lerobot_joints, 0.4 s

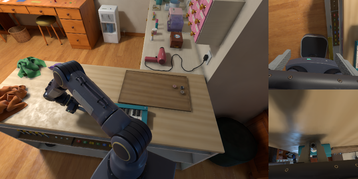R joints 14 69 -3 65 -33 93 -9, 420 -349 800, -74 -20 -64, 25 -97 0, 14. L joints -37 18 3 86 -16 89 42, 375 44 1174, 0 0 -100, 0 -100 0, 110. Torso joints 527. Base. Head -68 52. Camera 1 -71 1535, 23 -57 -79, -93 -37 0
{"right_j1.pos": 13.5, "right_j2.pos": 68.7, "right_j3.pos": -3.4, "right_j4.pos": 64.5, "right_j5.pos": -33.4, "right_j6.pos": 93.4, "right_j7.pos": -8.6, "right_grip.pos": 13, "left_j1.pos": -37.4, "left_j2.pos": 17.6, "left_j3.pos": 2.7, "left_j4.pos": 86.5, "left_j5.pos": -16.1, "left_j6.pos": 89.3, "left_j7.pos": 42.2, "left_grip.pos": 100, "t1.pos": 527.5, "forward.pos": 0.0, "left.pos": 0.0, "turn_left.pos": 0.0, "pan.pos": -68.2, "tilt.pos": 51.8}

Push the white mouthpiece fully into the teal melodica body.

{"right_j1.pos": 14.1, "right_j2.pos": 66.8, "right_j3.pos": -3.7, "right_j4.pos": 68.7, "right_j5.pos": -33.7, "right_j6.pos": 91.1, "right_j7.pos": -8.0, "right_grip.pos": 0, "left_j1.pos": -37.4, "left_j2.pos": 17.6, "left_j3.pos": 2.7, "left_j4.pos": 86.5, "left_j5.pos": -16.1, "left_j6.pos": 89.3, "left_j7.pos": 42.2, "left_grip.pos": 100, "t1.pos": 527.5, "forward.pos": 0.0, "left.pos": 0.0, "turn_left.pos": 0.0, "pan.pos": -68.2, "tilt.pos": 51.8}
